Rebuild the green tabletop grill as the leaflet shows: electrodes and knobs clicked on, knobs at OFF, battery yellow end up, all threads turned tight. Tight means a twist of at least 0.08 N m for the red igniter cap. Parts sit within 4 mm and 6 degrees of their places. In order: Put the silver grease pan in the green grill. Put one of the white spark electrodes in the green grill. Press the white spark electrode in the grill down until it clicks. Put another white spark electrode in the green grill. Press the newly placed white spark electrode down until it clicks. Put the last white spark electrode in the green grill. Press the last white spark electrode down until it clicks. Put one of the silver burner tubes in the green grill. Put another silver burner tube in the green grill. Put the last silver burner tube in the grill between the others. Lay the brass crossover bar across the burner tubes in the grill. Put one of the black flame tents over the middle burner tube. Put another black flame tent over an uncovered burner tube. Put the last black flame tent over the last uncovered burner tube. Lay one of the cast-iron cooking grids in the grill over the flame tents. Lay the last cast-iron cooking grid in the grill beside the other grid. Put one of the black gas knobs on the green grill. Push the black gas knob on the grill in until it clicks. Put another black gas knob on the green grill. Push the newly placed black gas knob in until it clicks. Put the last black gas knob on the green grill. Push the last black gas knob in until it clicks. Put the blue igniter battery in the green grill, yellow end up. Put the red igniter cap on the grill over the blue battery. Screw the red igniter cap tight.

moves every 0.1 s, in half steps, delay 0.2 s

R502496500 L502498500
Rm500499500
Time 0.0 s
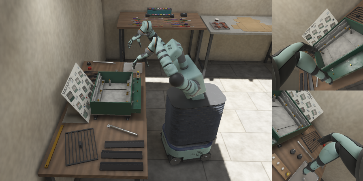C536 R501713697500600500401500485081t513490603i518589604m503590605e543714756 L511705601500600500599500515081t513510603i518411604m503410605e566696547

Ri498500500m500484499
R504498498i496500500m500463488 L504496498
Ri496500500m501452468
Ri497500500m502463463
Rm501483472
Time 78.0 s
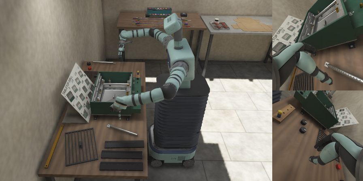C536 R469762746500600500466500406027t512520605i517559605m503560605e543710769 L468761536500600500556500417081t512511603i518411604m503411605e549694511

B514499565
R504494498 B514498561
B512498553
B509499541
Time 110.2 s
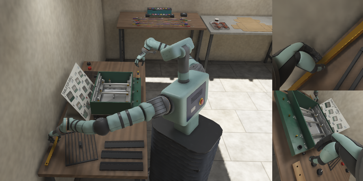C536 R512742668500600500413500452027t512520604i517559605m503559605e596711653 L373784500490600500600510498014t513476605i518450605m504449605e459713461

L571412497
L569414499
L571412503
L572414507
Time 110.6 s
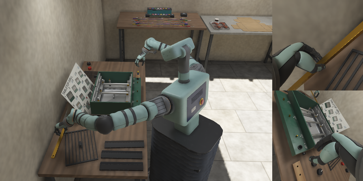C536 R512742668500600500412500452027t512520604i517559605m503559605e596712653 L387765499490599500599510498014t513476605i518450605m504449605e465697449

L573424527
L570438551
L561456573
L550476590
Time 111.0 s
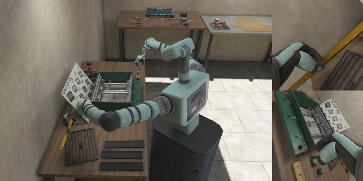C536 R512742668500600500412500452027t512520604i517559605m503559605e596712653 L402748502490599501599510498014t513476605i518450605m504449605e472686442

L542490599
L538496601e449536573
L540498600
L540496600500502500500
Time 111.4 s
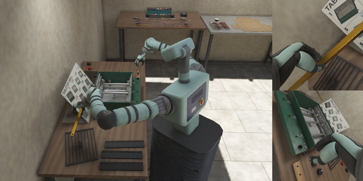C536 R512742668500600500412500452027t512520604i517559605m503559605e596712653 L413743520490600500600510499014t513476605i518450605m504449605e466690449

L538498601
L538498601
L539498599
L539498599
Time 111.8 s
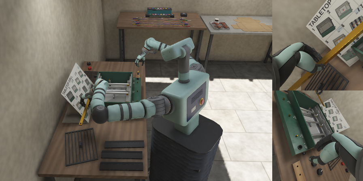C536 R512742668500600500412500452027t512520604i517559605m503559605e596712653 L420743540491600500600509498014t513476605i518450605m504449605e456697467

L538500598t502485495i499509497
L538498598
L538498598
L538498598
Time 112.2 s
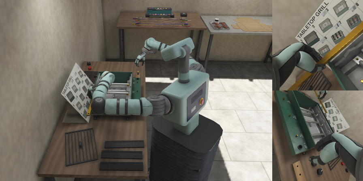C536 R512742669500600500412500452027t512520604i517559605m503559605e596712653 L429744565491600500600509498013t513476605i518450605m504449605e452700489

L538498598
L538498598
L538500598
L536502593
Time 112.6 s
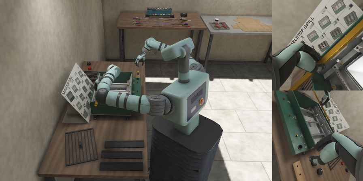C536 R512742669500600500412500452027t512520604i517559605m503559605e597712653 L436744584491600500600509498013t514475604i518450605m504449605e456702512

L531516581
L525534564
L516550539
L505558515
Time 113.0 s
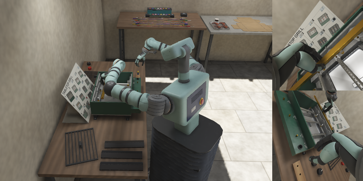C536 R512742669500600500412500452027t512520604i517559605m503559605e597712653 L444746606491600499600509498013t514475604i518450605m504449605e466704532

L500554500
L498540496
L500520494
L501504496
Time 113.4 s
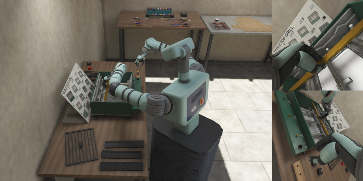C536 R512742669500600500412500452027t512520604i517559605m503559605e597712653 L447759614491600500600509498013t514475604i518450605m504449605e471711538

hold
hold
hold
hold
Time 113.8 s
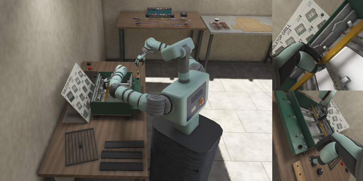C536 R512742669500600500412500452027t512520604i517559605m503559605e597712653 L447762614491600500600509498013t514475604i518450605m504449605e471713538

L500494494
hold
L500496494
hold
Lt501486496i499510496
hold
L500498497
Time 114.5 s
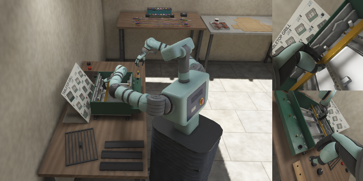C536 R512742669500600500412500452027t512520604i517559605m503559605e597712653 L446762614491600500600509498013t514475604i518450605m504449605e471713538

L499504499501502501500
L496510499
L497514497
L501516496
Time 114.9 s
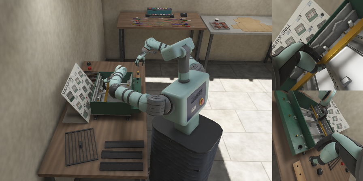C536 R512742669500600500412500452027t512520604i517559605m503559605e597712653 L446763614490600501599510497013t514476604i517450605m504449605e471713538

L503516497501502499500
L501510496
L501502496
hold
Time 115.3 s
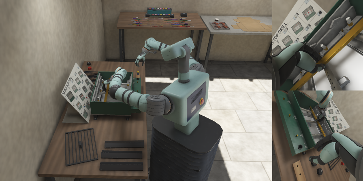C536 R512742669500600500412500452027t512520604i517559605m503559605e597712653 L446767614490600501599510496013t514476604i517450605m504449605e471715538

hold
Lt500493498i500505498m500502499
L501496496500498500500t500501500i500501500m500501500
Li500499500m500499500
L501492496t500501500i500498500m500498500
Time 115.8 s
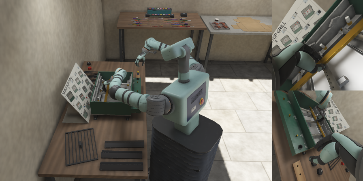C536 R512742669500600500412500452027t512520604i517559605m503559605e597712653 L446768614491600501599509496014t514476604i517450605m504449605e471716538

L501476496t500502500i500498500m500497500
L501458493501502501500t500503500i500497500m500497500
L506458473500508500500t500504500i500494500m500494500
L509468449499516499500t500502500e458482445
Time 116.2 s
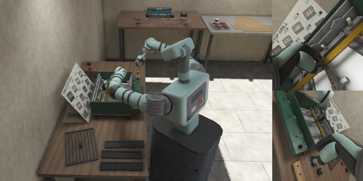C536 R512742669500600500412500452027t512520604i517559605m503559605e597712653 L446765614490600501599510497018t513478605i517447605m504447605e471715538

L513478425500522497500t499501500i500496500e448484421
L516484409500524497500
L516490422499522499500
L512492446499516499500
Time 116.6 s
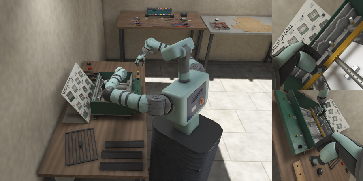C536 R512742669500600500413500452027t512520604i517559605m503559605e596711653 L448759602491600503598509484026t513481605i517442605m504441605e462711526

L507496471
L503496491499502499500
hold
hold
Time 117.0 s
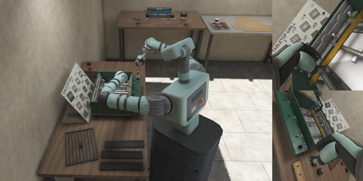C536 R512742668500600500412500452027t512520604i517559605m503559605e596712653 L450758592492600503596509474027t513481605i517441605m504441605e456710513

hold
hold
B501496500
B505485500
B511470500
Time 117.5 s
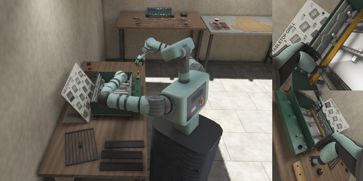C536 R512742669500600500412500452027t512520604i517559605m503559605e596712653 L450758593492600503596508474027t513481605i517441605m504441605e456710513

B515459499
B516452499
B516452500
B514460500
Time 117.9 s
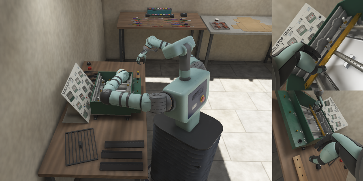C536 R516741679500600500412500452027t512520604i517559605m503559605e601712664 L454758603492600503596508474027t513481605i517441605m504441605e461710524

B510472499
B505487500
hold
hold
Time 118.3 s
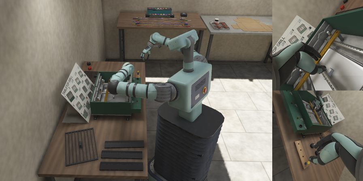C536 R524743698500600499412499452027t512520604i517559605m503559605e608711681 L462758622492600502596508474027t513481605i517441605m504441605e468710541

hold
hold
hold
hold
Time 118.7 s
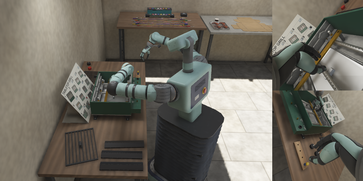C536 R523741696500600500412500452027t512520604i517559605m503559605e608711682 L461758621492600503596508474027t513481605i517441605m504441605e468710541

hold
hold
hold
hold
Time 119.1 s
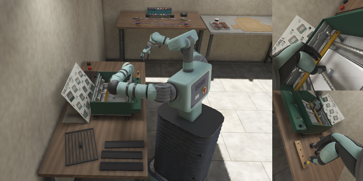C536 R524742698500600500412500452027t512520604i517559605m503559605e608712682 L462758622492600503596508474027t513481605i517441605m504441605e468710542

Le504532501
Le508564500
Le516576501
Le521578503
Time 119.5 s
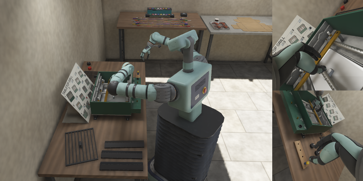C536 R524742698500600500412500452027t512520604i517559605m503559605e608712682 L462758622492600503596508474027t513481605i517441605m504441605e468712542

Le529578507
Le532574510
hold
hold
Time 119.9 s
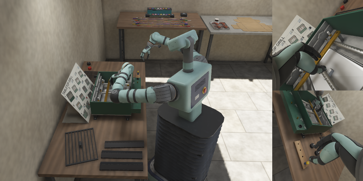C536 R524742698500600500412500452027t512520604i517559605m503559605e608712682 L462758622493600503596508474027t513481605i517441605m504441605e472729542

hold
L499490472500510500500t500501500i500499500m500499500
L494482442500522500500t500506500i500493500m500493500
L491476418500530497500t500512500i500488500m500488500
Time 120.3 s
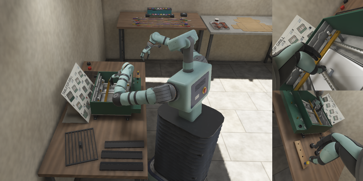C536 R524742698500600500412500452027t512520604i517559605m503559605e608712682 L462758622492600503596508474027t513481605i517441605m504441605e475734542

L492474403498536496500t500516500i500484500m500484500
L495472394497538497500t500515500i500485500m500486500
L497472394499538499500
L502474395497538497500i500496500e511478371
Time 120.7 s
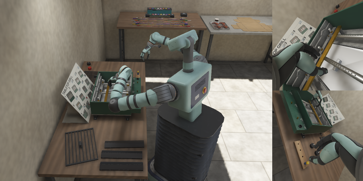C536 R524742698500600500412500452027t512520604i517559605m503559605e608712682 L460754609494600504590507458042t513488605i518433605m504433605e470732522

L506476394497536497500
L512478393497534497500
L516482395497532497500e545454378
L519488395497532497500e561462382
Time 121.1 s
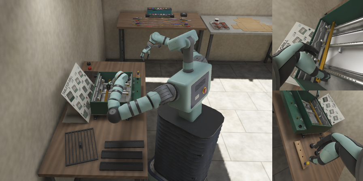C536 R524742698500600500412500452027t512520604i517559605m503559605e608712682 L460749583496600504572506431066t512500605i518421606m504422605e472726493

L523496396497530497500e572476390
L526508399499528499500e583512408
L529522401499528499500e591548426
L527536403496526499500
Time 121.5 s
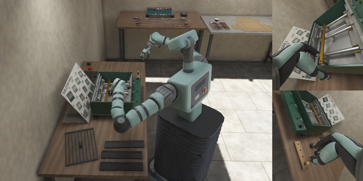C536 R524742697500600500412500452027t512520604i517559605m503559605e608712682 L463746563498600504556504417067t512501605i518421606m504421605e485718467

L528548408496522499500
L528554414499520499500
L529558415499520499500e601552474
L529560415496522499500
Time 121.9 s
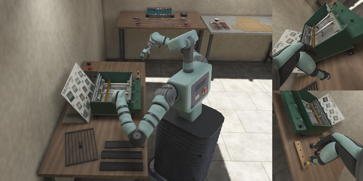C536 R524742697500600500412500452027t512520604i517559605m503559605e608712682 L470754540499600503536503407067t512501605i518421606m504421605e506730452

L531560417496522499500
L531558417497520500500
L531558417499518499500e583520495
L531556420499518499500
